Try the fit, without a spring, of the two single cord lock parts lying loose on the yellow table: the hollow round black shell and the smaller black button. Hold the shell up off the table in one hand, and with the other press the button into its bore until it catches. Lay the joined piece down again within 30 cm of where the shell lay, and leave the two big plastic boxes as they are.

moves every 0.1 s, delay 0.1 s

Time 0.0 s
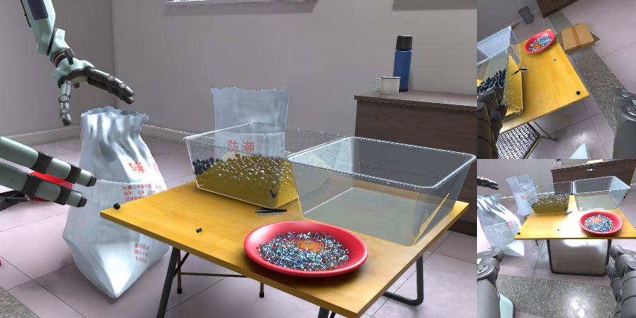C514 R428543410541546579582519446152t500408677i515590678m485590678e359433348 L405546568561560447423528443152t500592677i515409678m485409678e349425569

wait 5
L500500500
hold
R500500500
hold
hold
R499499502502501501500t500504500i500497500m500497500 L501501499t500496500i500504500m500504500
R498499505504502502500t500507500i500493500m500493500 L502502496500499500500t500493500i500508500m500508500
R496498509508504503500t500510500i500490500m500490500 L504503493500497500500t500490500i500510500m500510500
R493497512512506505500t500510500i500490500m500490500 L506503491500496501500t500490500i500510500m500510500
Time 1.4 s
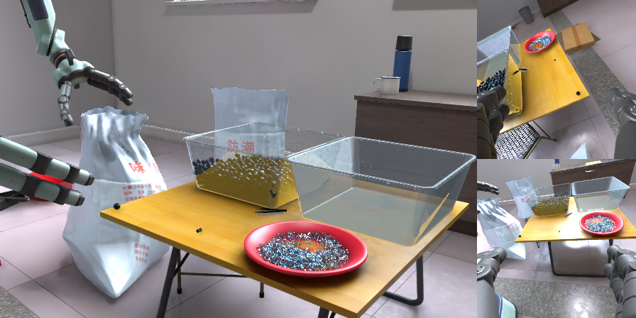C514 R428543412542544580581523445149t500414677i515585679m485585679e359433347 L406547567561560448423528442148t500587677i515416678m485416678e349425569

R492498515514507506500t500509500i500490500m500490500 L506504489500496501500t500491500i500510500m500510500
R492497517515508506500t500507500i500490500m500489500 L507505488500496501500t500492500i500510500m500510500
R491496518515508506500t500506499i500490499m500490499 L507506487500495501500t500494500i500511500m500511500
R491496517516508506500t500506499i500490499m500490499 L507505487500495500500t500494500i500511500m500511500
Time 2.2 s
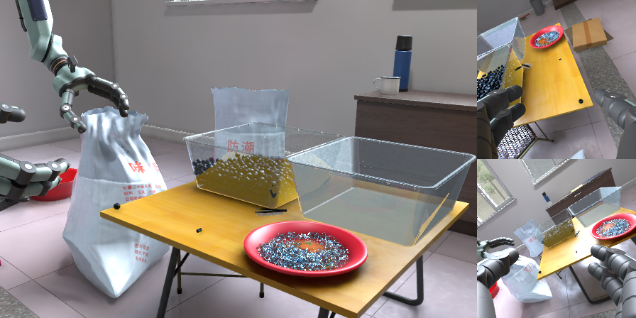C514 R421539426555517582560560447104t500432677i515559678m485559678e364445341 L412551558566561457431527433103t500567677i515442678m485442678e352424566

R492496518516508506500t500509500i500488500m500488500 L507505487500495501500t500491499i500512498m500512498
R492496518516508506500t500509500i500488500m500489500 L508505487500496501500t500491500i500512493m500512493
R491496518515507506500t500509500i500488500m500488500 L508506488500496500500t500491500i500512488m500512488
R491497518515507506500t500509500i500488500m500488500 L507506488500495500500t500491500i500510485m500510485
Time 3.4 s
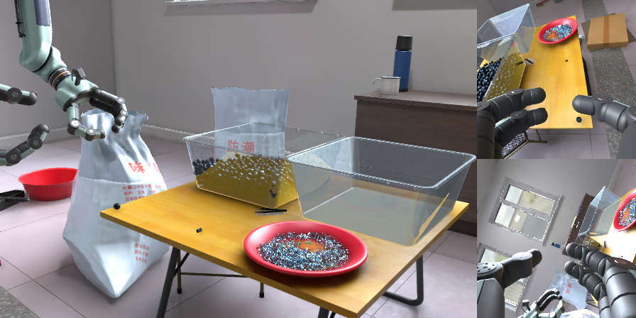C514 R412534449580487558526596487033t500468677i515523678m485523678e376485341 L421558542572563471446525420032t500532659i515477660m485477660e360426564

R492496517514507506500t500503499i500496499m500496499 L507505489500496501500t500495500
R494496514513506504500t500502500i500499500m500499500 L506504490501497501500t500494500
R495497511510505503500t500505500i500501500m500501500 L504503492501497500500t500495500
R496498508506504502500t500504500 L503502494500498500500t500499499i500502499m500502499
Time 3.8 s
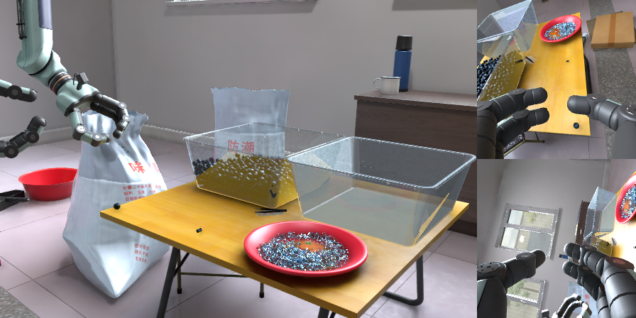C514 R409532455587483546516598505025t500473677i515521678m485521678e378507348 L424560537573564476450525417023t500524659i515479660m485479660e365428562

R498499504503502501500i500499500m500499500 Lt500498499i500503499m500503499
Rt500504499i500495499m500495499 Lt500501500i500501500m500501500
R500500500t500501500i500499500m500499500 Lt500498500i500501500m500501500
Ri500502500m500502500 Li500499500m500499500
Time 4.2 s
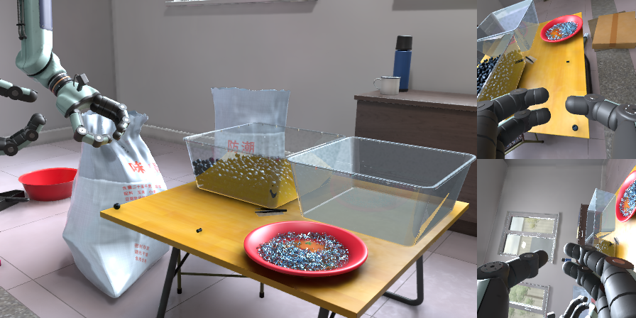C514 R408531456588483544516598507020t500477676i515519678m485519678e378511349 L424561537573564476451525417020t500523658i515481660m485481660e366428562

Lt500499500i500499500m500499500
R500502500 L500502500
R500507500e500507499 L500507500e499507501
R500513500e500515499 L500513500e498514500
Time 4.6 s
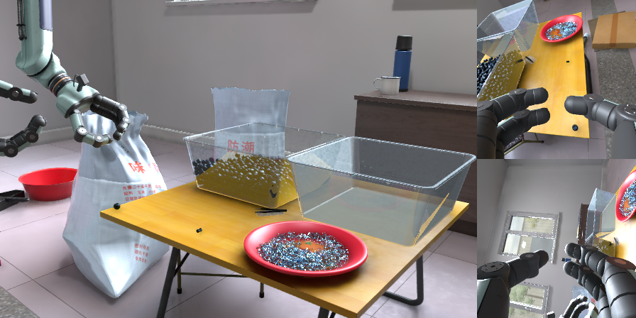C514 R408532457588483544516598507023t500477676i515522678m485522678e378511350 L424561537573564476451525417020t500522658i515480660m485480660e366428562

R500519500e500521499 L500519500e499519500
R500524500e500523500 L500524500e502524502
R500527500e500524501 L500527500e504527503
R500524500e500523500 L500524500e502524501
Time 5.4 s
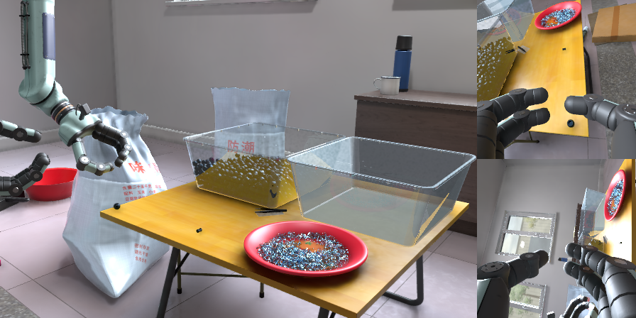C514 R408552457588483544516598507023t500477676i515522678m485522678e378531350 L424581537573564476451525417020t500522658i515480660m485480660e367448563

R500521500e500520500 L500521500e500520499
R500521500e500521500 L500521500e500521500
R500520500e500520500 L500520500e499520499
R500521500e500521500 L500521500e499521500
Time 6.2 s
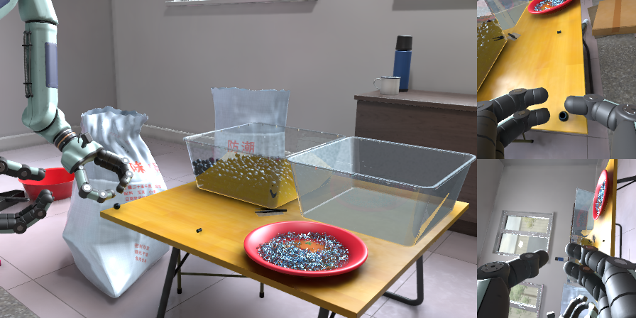C514 R408568457588483544516598507023t500477676i515522678m485522678e378548349 L425598537573564476451525417020t500522658i515480660m485480660e366465563

hold
hold
hold
hold
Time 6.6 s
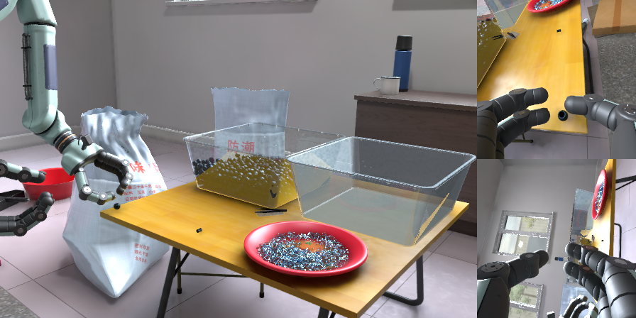C514 R408569457588483544516598507023t500477676i515522678m485522678e378548349 L425598537573564476451525417020t500522658i515480660m485480660e365465562

L500501500
L500503499
L500505499500499500500
L501505499
L501506499
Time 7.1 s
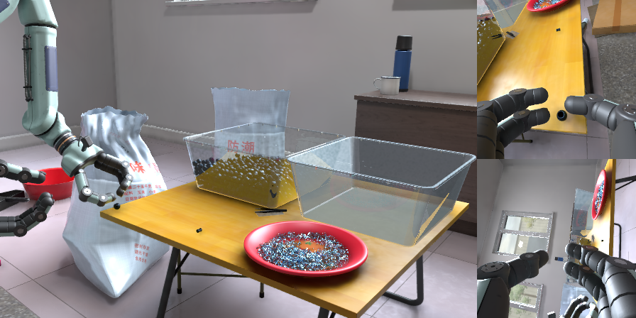C514 R408569457588483544516598507023t500477676i515522678m485522678e378548349 L425599536573564477451525416020t500522658i515480660m485480660e367467563

L500506499
L500506500
L500505501
L500506500
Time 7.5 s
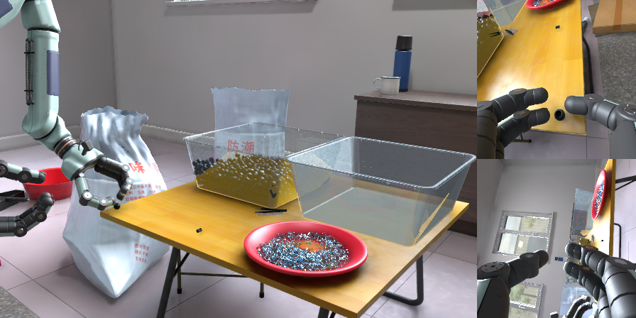C514 R408569457588483544516598507023t500477676i515522678m485522678e378548349 L425602536573564477451525416020t500522658i515480660m485480660e368469564

L500506500
L500506500
L500505500
L500505500
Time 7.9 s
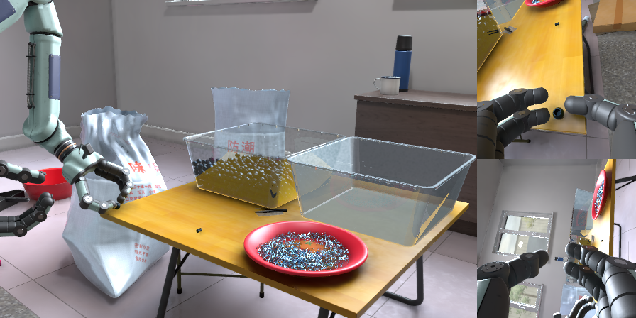C514 R408569457588483544516598507023t500477676i515522678m485522678e378548349 L425604536573564477451525416020t500522658i515480660m485480660e370472565

L500504500
L500504500
L500503500
L500500500
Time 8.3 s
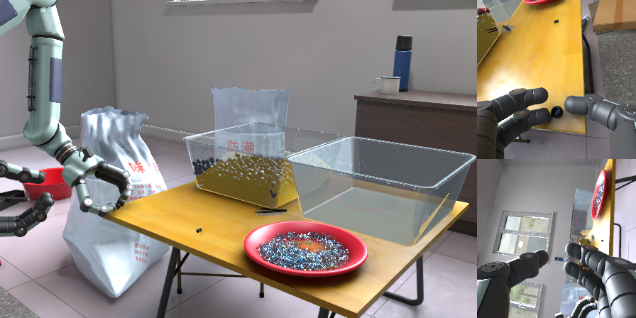C514 R408569457588483544516598507023t500477676i515522678m485522678e378548349 L425605536573564477451525416020t500522658i515480660m485480659e371473565

hold
Lm500499501
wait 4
Lt500496500i500504500m500504500
Lt500495500i500505500m500505500
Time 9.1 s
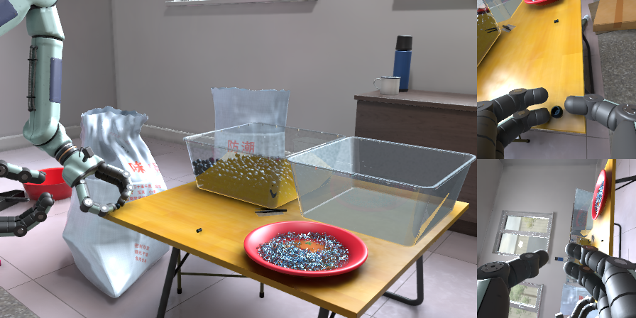C514 R408569457588483544516598507023t500477676i515522678m485522678e378548349 L425605536573564477451525416020t500522658i515480660m485480660e371473565

L501501500
Lt500496500i500505500m500505500
Li500505500m500505500
Lt500497500i500505500m500505500
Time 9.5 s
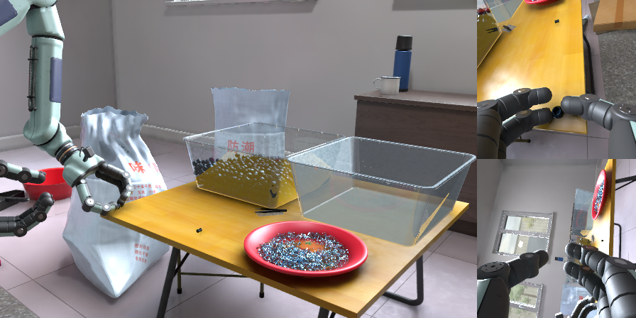C514 R408569457588483544516598507023t500477676i515522678m485522678e378548349 L425605537573564477451525416010t500517658i515486660m485483660e371473565

Lt500501500i500505500m500501500
L499502499t500502500i500505500
Lt500500499i500500499m500502500
Lt500497499i500500499m500504499
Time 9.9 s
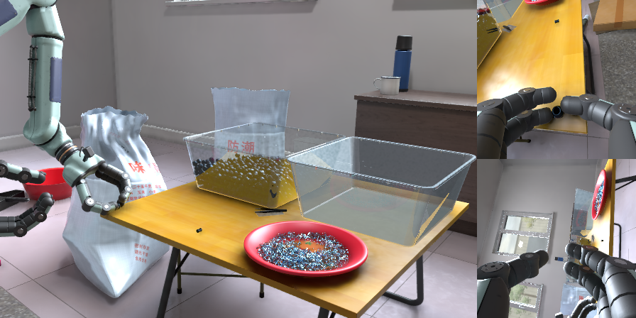C514 R408569457588483544516598507023t500477676i515522678m485522678e378548349 L425605536573564477451525416007t500517658i515492660m485483660e371473565

hold
hold
hold
hold
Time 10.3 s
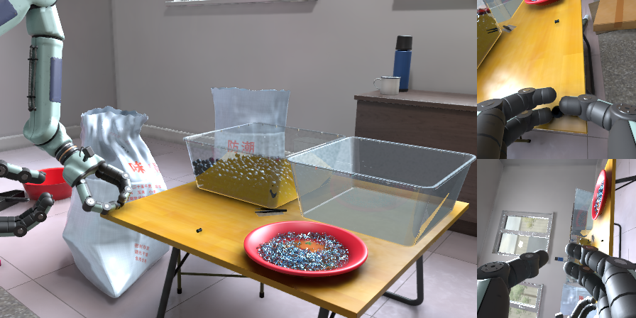C514 R408569457588483544516598507023t500477676i515522678m485522678e378548349 L425605536573564477451525416005t500515658i515491659m485483660e371473565

hold
L500499499
L500496499
L500493500500500500500
L500491500
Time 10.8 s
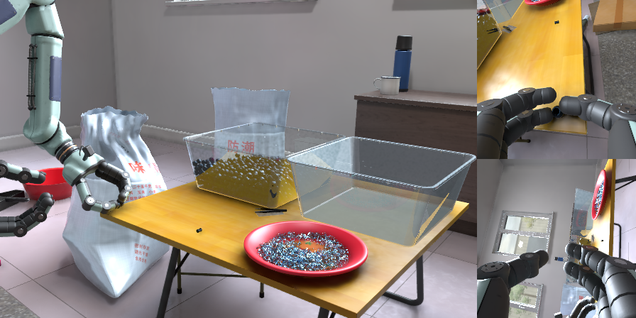C514 R408569457588483544516598507023t500477676i515522678m485522678e378548349 L425604536573564477451525416005t500515658i515491659m485484660e370472565

L500491500
L500493500
L500496500
hold
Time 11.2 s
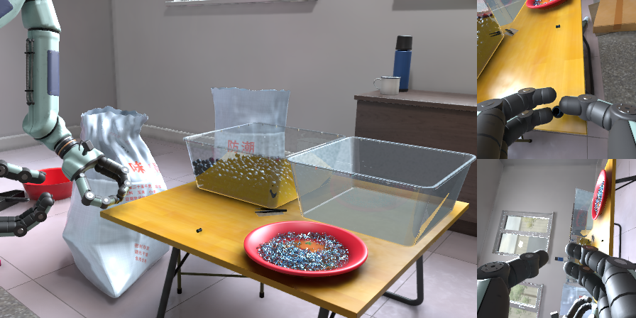C514 R408569457588483544516598507023t500477676i515522678m485522678e378548349 L425601536573564477451525416005t500515658i515491659m485484660e368468563

hold
hold
R501501502503499500500 L500492500
R503502503506498500500 L500483499
R505503505509498500500 L501475493501504500500
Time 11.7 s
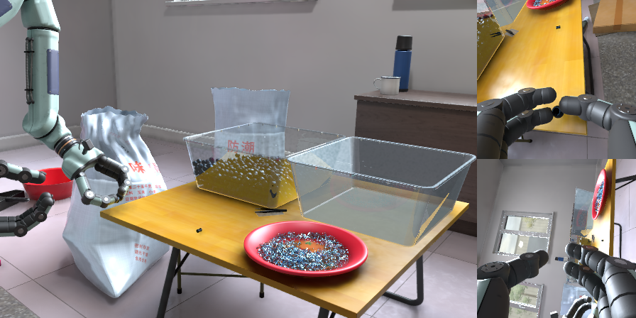C514 R408569457588481544516598510023t500477676i515522678m485522678e378549350 L425599536573564477451525416005t500515658i515491659m485484660e366465561

R506505507511497500500 L503473486501508500500
R506505509513496500500 L506474478502512500500
R507506509513496500500 L507479472502516500500
R508506509514496501500 L507482470503517500500
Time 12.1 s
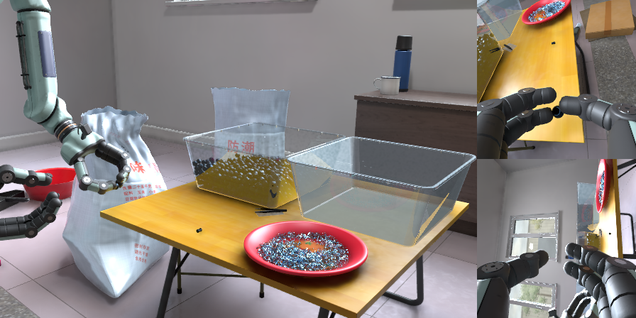C514 R411571460586474544515595527023t500477676i515522678m485522678e378554353 L426588529570565469441527424005t500515658i515491659m485484660e361455554

R507506509514496501500 L507483469503517499500
R507505509514496500500 L507482469502518499500
R507506509514496500500 L508482469502518500500
R508506509514496500500 L508482469502517500500
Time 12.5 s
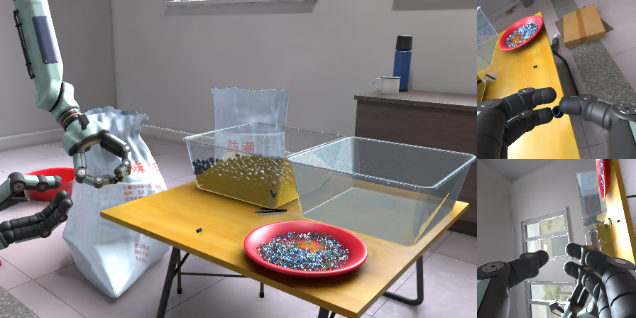C514 R414572464583466543513589545023t500477676i515522678m485522678e378558356 L429582517562566457426530440005t500515658i515491659m485484660e359451550

R508506509513496501500 L507482468502517499500
R507506509513496501500 L508483469502518499500
R507505509514496500500 L508482469503518500500
R507506509514497500500 L508483469503517500500
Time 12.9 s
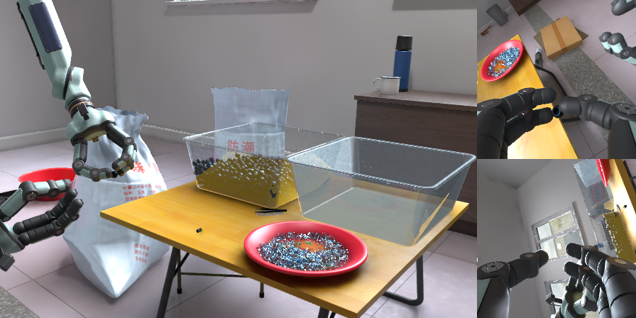C514 R417575467581458540510578562023t500477676i515522678m485522678e378563362 L432574504550567445414533462005t500515658i515491659m485485660e358448546

R507505509514497500500 L507482469502517499500
R507505509514496501500 L507482469502517499500
R507505510514496501500 L507482469502517500500
R507506509513496501500e502505523 L507484472502516500500
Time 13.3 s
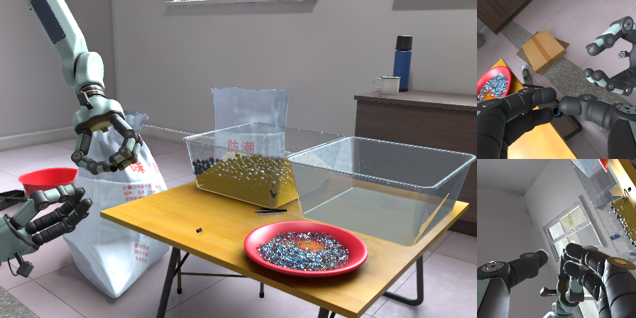C514 R420577471579450535506563578023t500477676i515522678m485522678e377570369 L434566490535569437407534485005t500515658i515491659m485485660e359446541

R508506509513496500500e504500527 L506488477502513500500
R508504510514496500500e503501527 L504491483501509500500
R510503510514497501500e503500529 L502494489501506500500
R515497511512497501500e507490530 L501497495
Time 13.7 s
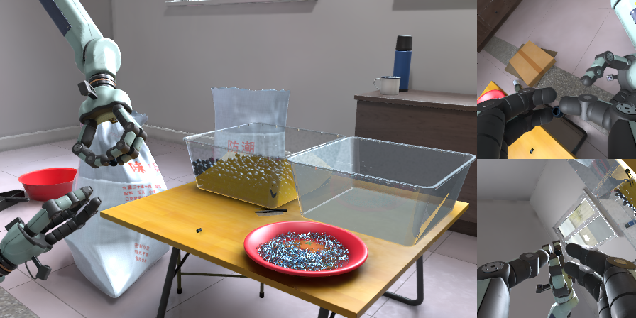C514 R423579475577443529501546589023t500477676i515522678m485522678e378572380 L436561480523571434406534504005t500515658i515491659m485485660e362445537

R521489512509497500500e509483526
R523485510505499500500e509480519
R521484507e508481511 L500500500
R515487505500500501500
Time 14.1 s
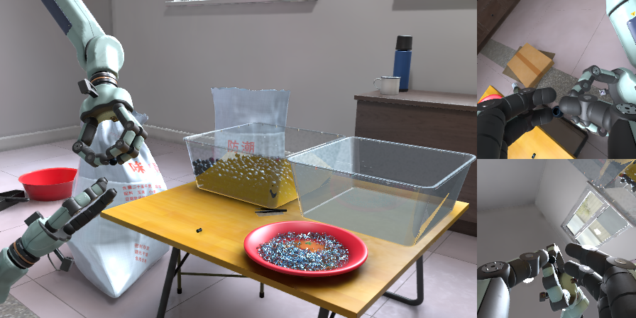C514 R431575479576439523498533594023t500477676i515522678m485522678e381566391 L437560479521572433406534507005t500515658i515491659m485485660e362445537

R510491503
R505496502
R502498500
hold
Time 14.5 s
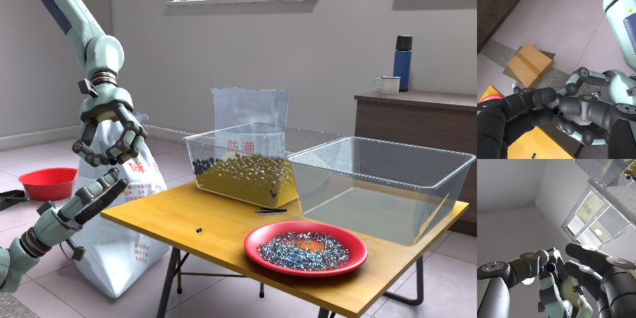C514 R436571481576440523497533594023t500477676i515522678m485522678e383561393 L437560479521571433406534507005t500515658i515491659m485485660e362445537

hold
R500498500
R500495501499500501500
R499491501
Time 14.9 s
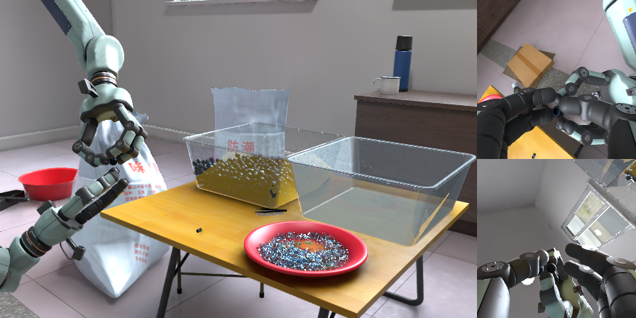C514 R436571481577440523497533594023t500477676i515522678m485522678e384560392 L437560479521571433406534507005t500515658i515491659m485485660e362445537

R499490501
R500491500
R500492500
R500494500
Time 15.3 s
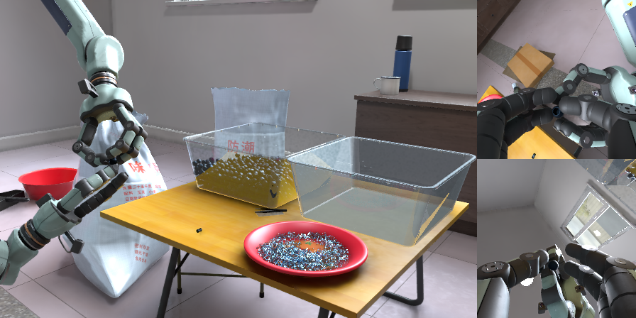C514 R436567481577441524497534594023t500477676i515522678m485522678e384558391 L437560479521571433406534507005t500515658i515491659m485485660e362445537

hold
R500499500
R500499500
hold
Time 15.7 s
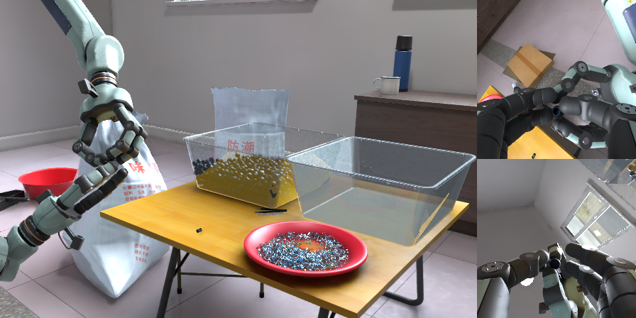C514 R436566481577441524497534594023t500477676i515522678m485522678e384557391 L437560479521571433406534507005t500515658i515491659m485485660e362445537

hold
Rt500501500i500499500m500499500
Rt500504500i500496500m500496500
hold
Rt500504500i500496500m500496500
Rt500504500i500496500m500496500
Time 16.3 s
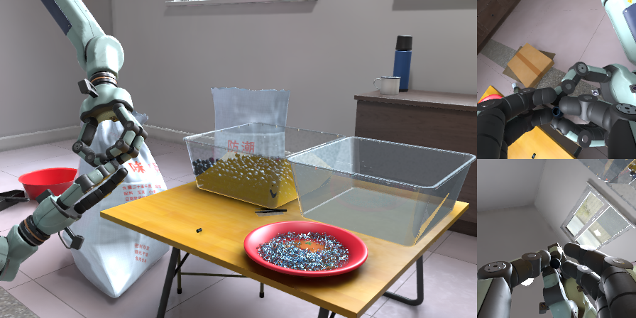C514 R436566481577441524497534594015t500481676i515518678m485518678e385557391 L437560479521571433406534507005t500515658i515491659m485485660e362445537

Rt500504500i500496500m500496500
Rt500504500i500496500m500496500
Rt500504500i500496500m500495500
Rt500499500i500496500m500501500
Rt500499500i500495500m500501500
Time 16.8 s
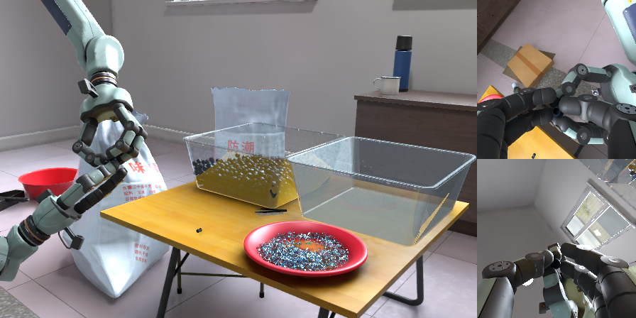C514 R436566481577441524497534594008t500484677i515514678m485516678e385557391 L437560479521571433406534507005t500515658i515491659m485484660e362445537

Ri500495500
Ri500495500
Rt500502499i500499499m500497499
Rt500506498i500498498m500494498
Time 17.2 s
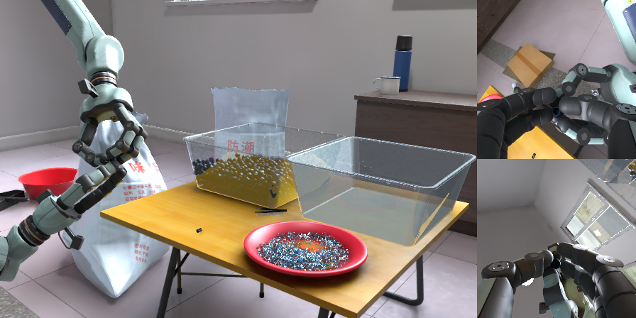C514 R436566481577441524497534594007t500483677i515509678m485517678e385557391 L437560479521571433406534507005t500515658i515491659m485484660e362445537

Rt500510496i500496497m500491497
Rt500508497m500493497
Rm500492498
Rt500503499i500500501m500493498
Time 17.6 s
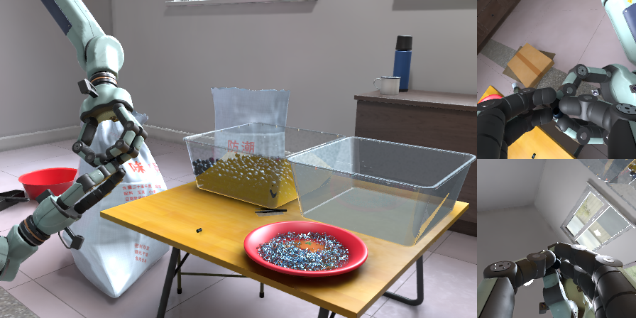C514 R436566481577441524497534594001t500487675i515505675m485515678e385557391 L437560479521571433406534507005t500515658i515491659m485485660e362445537

Rt500501500i500503502m500495498
hold
hold
hold
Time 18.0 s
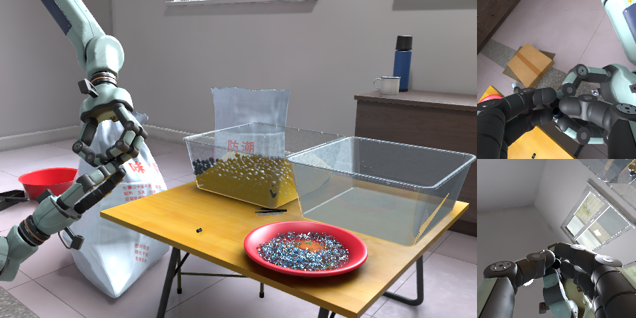C514 R436566481577441524497534594003t500486676i515507677m485515678e385557391 L437560479521571433406534507005t500515658i515491659m485484660e362445537

Lm500501499
Lt500499500m500501500
Lt500501500i500499500m500499500
Lm500499500
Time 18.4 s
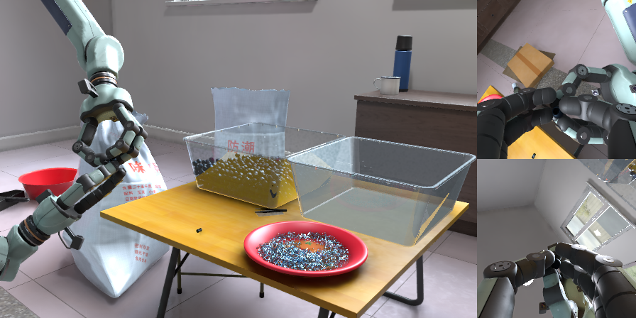C514 R436566481577441524497534594003t500486676i515507677m485515678e385557391 L437560479521571433406534507005t500515658i515491659m485484660e362445537

Lt500502500i500498500m500499500
Lt500502500i500498500m500498500
Lt500506500i500494500m500495500
Lt500506500i500491501
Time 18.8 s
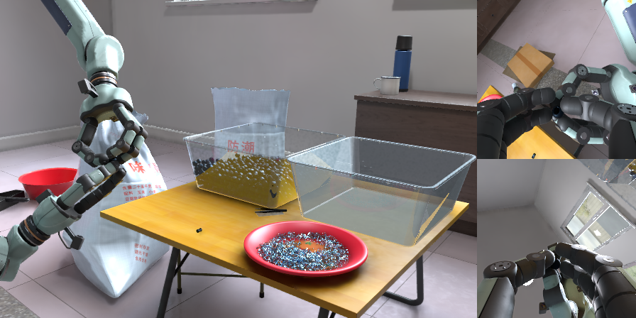C514 R436566481577441524497534594003t500486676i515507677m485515678e385557391 L437560479521571433406534507008t500517658i515489659m485483661e362445537

Lt500504500m500497500
Lt500501500m500500499
Li500497500
hold
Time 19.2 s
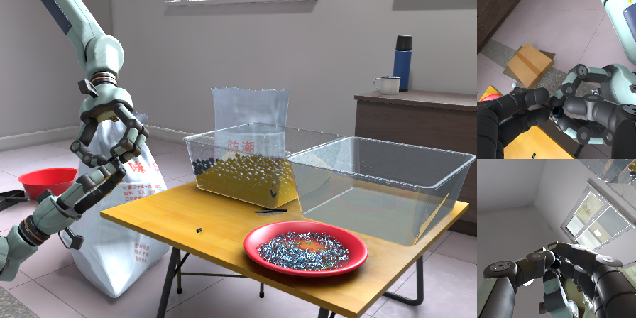C514 R436566481577441524497534594003t500486676i515507677m485515678e385557391 L437560479521571433406534507020t500522658i515479660m485480660e362445537

Li500499500
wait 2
L500491501
L500481503500501500500
L502472507501502499500
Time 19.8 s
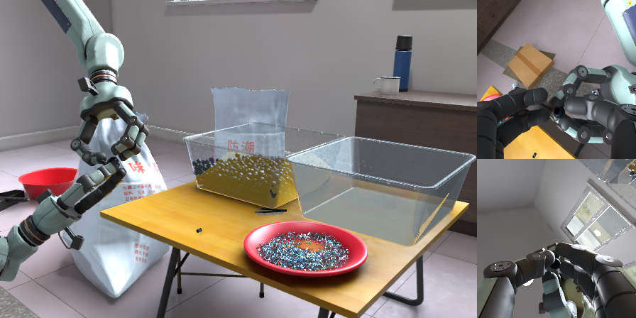C514 R436566481577441524497534594003t500486676i515507677m485515678e385557391 L436556479521571433406534507020t500522658i515479660m485480660e360444536

L506470510503504499500
L514478511507509499500
L522490511509513498500
R500501500499500501500 L526499512510514498500
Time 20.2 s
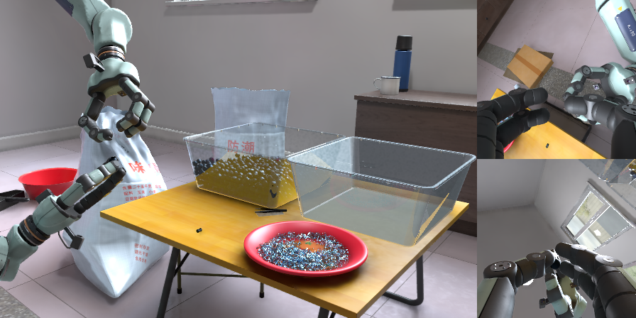C514 R436566481577441524497534594003t500486676i515507677m485515678e385557391 L442548484515577437409535521020t500522658i515479660m485480660e359443534

R500500500 L526501512511513497500
R500500500500500500500 L526501511511513497500
L525502511511513497500
L525503511511514498500
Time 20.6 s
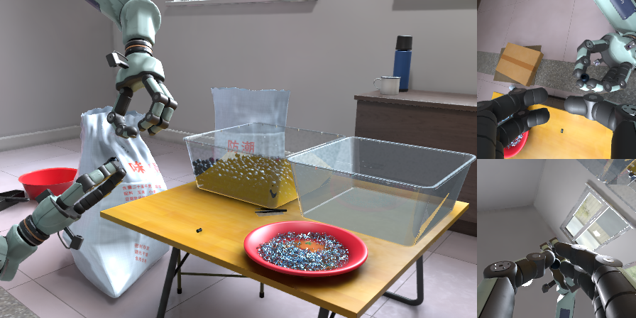C514 R436566481577441524497534594003t500486676i515507677m485515678e385557390 L451548489508584446415534541020t500522658i515479660m485480660e367446533

L524506510511514498500
L522513509511514497500
L518520508510513497500
L516527507510513497500
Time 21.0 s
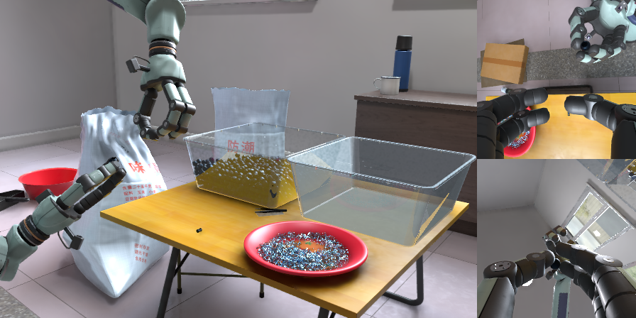C514 R436566481577441524497534594003t500486676i515507677m485515678e385557391 L462554494501592461429528564020t500522658i515479660m485480660e380454528

L514532506511513497500
L513534506511514497500
L513535507511514497500
L514535507511514497500
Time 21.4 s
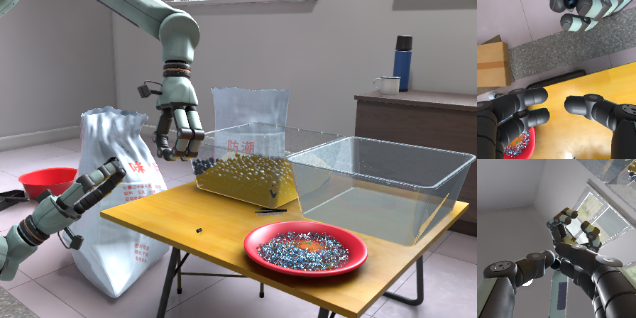C514 R436566481577441524497534594003t500486676i515507677m485515678e385557391 L467568497498597475445519581020t500522658i515479660m485480660e390461524

L513535506511513497500
L513535506511513497500
L512536506511513497500
L512539506510513497500
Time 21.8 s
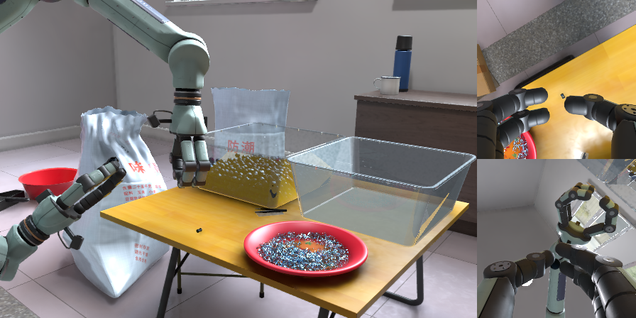C514 R436566481577441524497534594003t500486676i515507677m485515678e385557391 L472581500498599489460509591020t500522658i515479660m485480660e396467519

L511541506509511497500
L506539503506507498500
L502534501
L500525501
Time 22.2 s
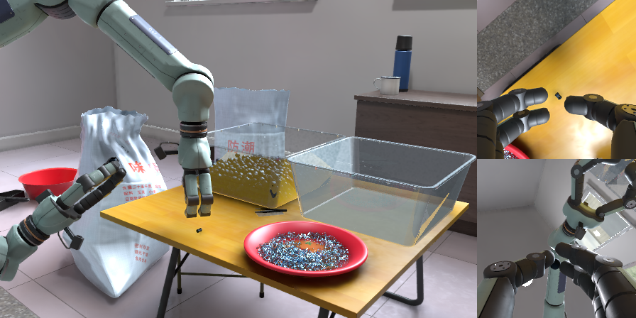C514 R436566481577441524497534594003t500486676i515507677m485515678e385557391 L476598502499600500473500596020t500522658i515479660m485480660e404477514

L500517500
L500507499
hold
hold
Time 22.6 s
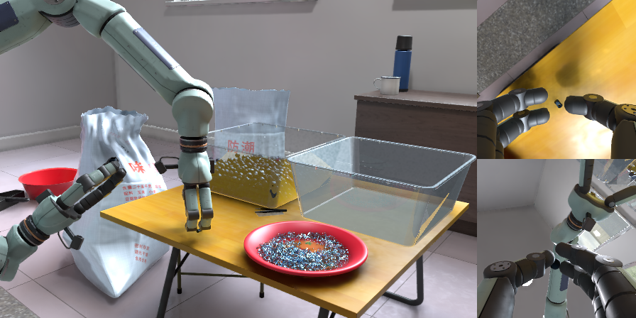C514 R436566481577441524497534594003t500486676i515507677m485515678e385557391 L476604502500600500473500596020t500522658i515479660m485480660e406481514

hold
Rt500503499i500499500 L500500500
L501502501
L501505501500499500500
Rm500494499 L501506501
L501506501
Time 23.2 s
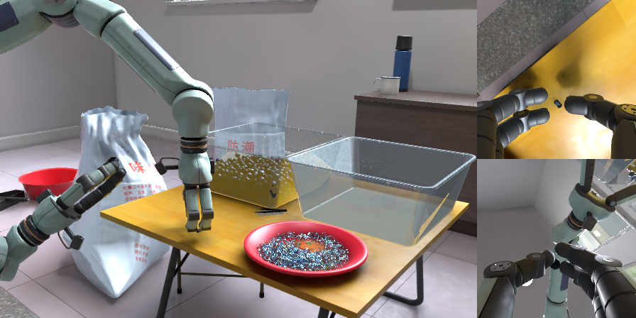C514 R436566481577441524497534594003t500486676i515507677m485515678e385557391 L476605502500600500472500596020t500522658i515479660m485480660e407482514

L500505501
L499505500
L499504500
L500504500
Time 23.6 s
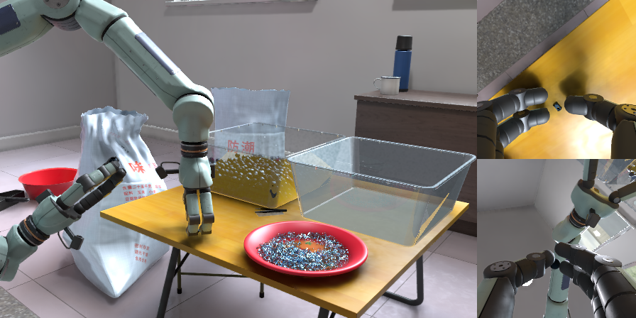C514 R436566481577441524497534594002t500486676i515506677m485515679e385557391 L476607502500600500472500596020t500522658i515479660m485480660e407483514

L500504500
L500504500
L500504500
L500500500
